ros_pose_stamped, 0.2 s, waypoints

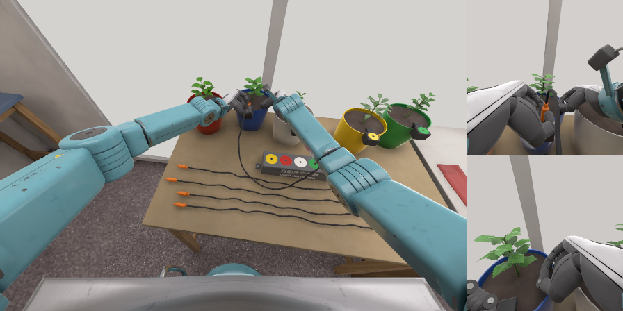R 744 -126 129, 51 55 -67, 74 -67 1, 0, tips 17 40 106, 20 50 107, 7 45 63. L 676 -63 156, 14 -77 -62, -98 -1 -21, 0, tips 24 -37 104, 18 -58 107, 7 -45 63. Base. Head 0 54. Camera 131 1 593, 59 0 -81, 0 -100 0
right_pose: {position: {x: 0.7444, y: -0.1263, z: 0.1288}, orientation: {x: -0.834, y: -0.371, z: -0.376, w: 0.160}}
right_gripper: {position: 0.0000}
right_thumb: {thumb_x: 0.0175, thumb_y: 0.0398, thumb_z: 0.1057}
right_index: {index_x: 0.0197, index_y: 0.0495, index_z: 0.1067}
right_middle: {middle_x: 0.0067, middle_y: 0.0448, middle_z: 0.0630}
left_pose: {position: {x: 0.6764, y: -0.0634, z: 0.1555}, orientation: {x: 0.609, y: -0.663, z: 0.368, w: 0.232}}
left_gripper: {position: 0.0000}
left_thumb: {thumb_x: 0.0245, thumb_y: -0.0366, thumb_z: 0.1042}
left_index: {index_x: 0.0185, index_y: -0.0580, index_z: 0.1073}
left_middle: {middle_x: 0.0067, middle_y: -0.0448, middle_z: 0.0627}
base: {forward: 0.0000, left: 0.0000, turn_left: 0.000}
head: {pan: 0.000, tilt: 0.941}

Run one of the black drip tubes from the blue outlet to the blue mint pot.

right_pose: {position: {x: 0.7441, y: -0.1308, z: 0.1210}, orientation: {x: -0.838, y: -0.362, z: -0.374, w: 0.165}}
right_gripper: {position: 0.0005}
right_thumb: {thumb_x: 0.0201, thumb_y: 0.0547, thumb_z: 0.0966}
right_index: {index_x: 0.0226, index_y: 0.0377, index_z: 0.0976}
right_middle: {middle_x: 0.0067, middle_y: 0.0448, middle_z: 0.0632}
left_pose: {position: {x: 0.6744, y: -0.0654, z: 0.1415}, orientation: {x: 0.627, y: -0.649, z: 0.368, w: 0.223}}
left_thumb: {thumb_x: 0.0203, thumb_y: -0.0535, thumb_z: 0.0953}
left_index: {index_x: 0.0227, index_y: -0.0381, index_z: 0.0950}
left_middle: {middle_x: 0.0067, middle_y: -0.0453, middle_z: 0.0621}
base: {forward: 0.0002, left: -0.0005, turn_left: 0.001}
